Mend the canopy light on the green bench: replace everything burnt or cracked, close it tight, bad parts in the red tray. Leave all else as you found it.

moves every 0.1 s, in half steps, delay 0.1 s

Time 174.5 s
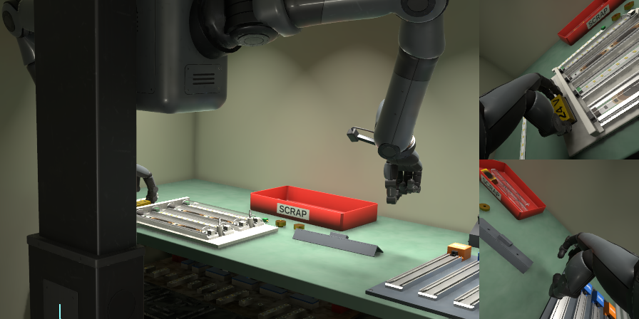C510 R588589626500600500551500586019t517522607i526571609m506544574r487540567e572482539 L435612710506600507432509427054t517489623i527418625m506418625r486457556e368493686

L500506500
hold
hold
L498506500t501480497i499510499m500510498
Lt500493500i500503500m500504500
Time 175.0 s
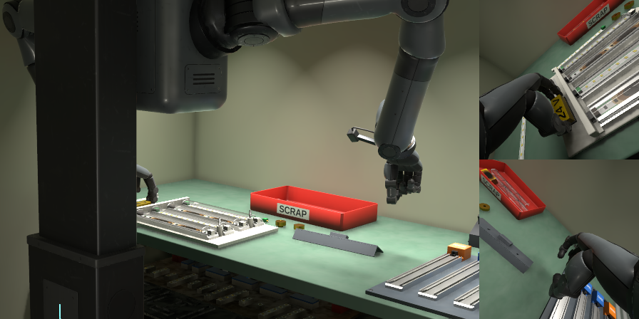C510 R589589626500600500551500586019t517522607i526571609m506544574r487540567e572482539 L435613710506600506432508427054t517488623i527418625m506418625r486457556e368493686

Lt500501500i500499500m500499500
Lt500501500i500499500m500499500
Lt500502500i500498500m500498500
Lt500502500i500498500m500498500
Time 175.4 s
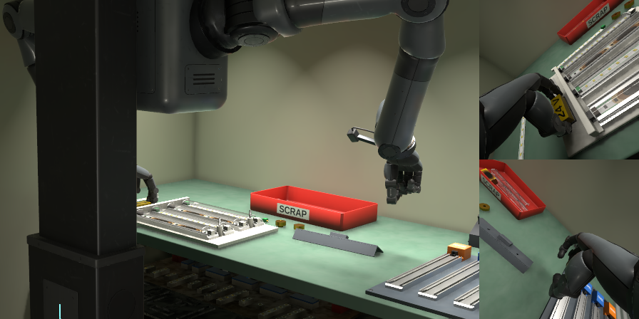C510 R589589626500600500551500586019t517522607i526571609m506544574r487540567e572482539 L435613710506600506432509427058t516490623i527416625m506416625r486457556e368493686

Lt500506500i500495500m500495500r500501502
Lt500504500r500501505
Li500498500m500498500r500501505
Li500501500r500501505
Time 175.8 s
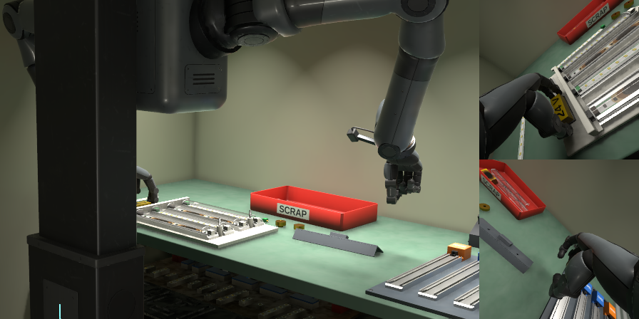C510 R588589626500600500551500586019t517522607i526571609m506544574r487540567e572482539 L435613710506600507432509427067t516495623i527411625m506411625r487458559e368494686

L500498502i500501500r500501505
L500486500t501500500r500501504
L502474502r500501503
L511468511500498500500r500501502
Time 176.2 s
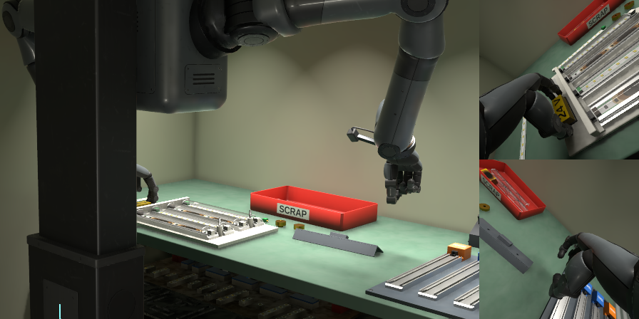C510 R588589627500600500551500586019t517522607i526571609m506544574r487540567e572482539 L435612710506600507432509427067t517495623i527412625m506412625r487459565e368493686

L521468523
L530478532500496498500t500499500
L531490538500494498500
L519508527
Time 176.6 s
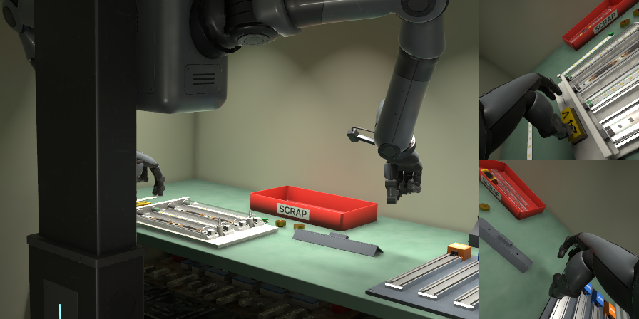C510 R589589626500600500551500586019t517522607i526571609m506544574r487540567e572482539 L439606715506600507434509425067t517495623i527412625m506412625r487460567e368489686

L509520511
L502526500502500500500e509522509
L498530498e511522511
L498536500
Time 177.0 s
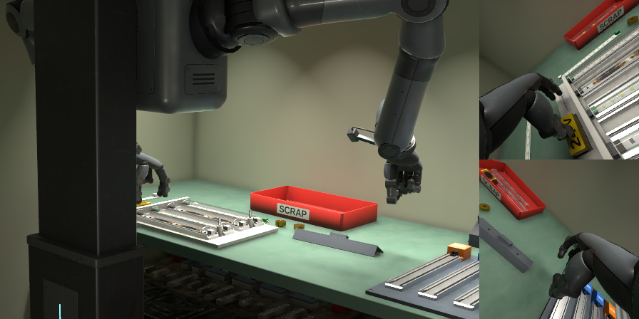C510 R588589626500600500551500586019t517522607i526571609m506544574r487540567e572482539 L442608718506600507435509424068t516496623i527412625m506412625r487460567e370492688

L496542499
L494544499t502497501
L492540499
L492526499t503496502
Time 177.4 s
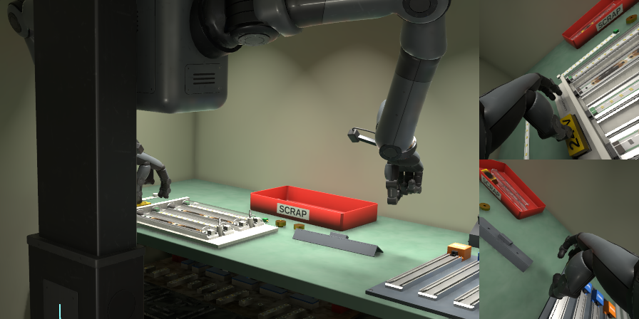C510 R589589625500600500551500586019t517522607i526571609m506544574r487540567e572482539 L442608718504600505435506424068t515497623i527412625m506412625r487460567e371493689

L492510499
L494492499t503496502
L498480498
L500480498t500500499
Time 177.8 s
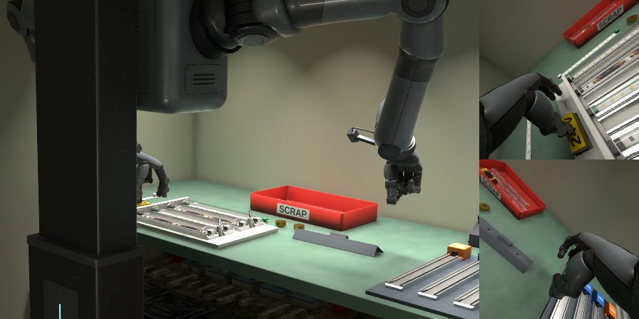C510 R588589627500600500551500586019t517522607i526571609m506544574r487540567e572482539 L441607718505600506435507424065t518493625i527412625m506412625r487460567e370491688

L500488498t499502499
hold
hold
hold
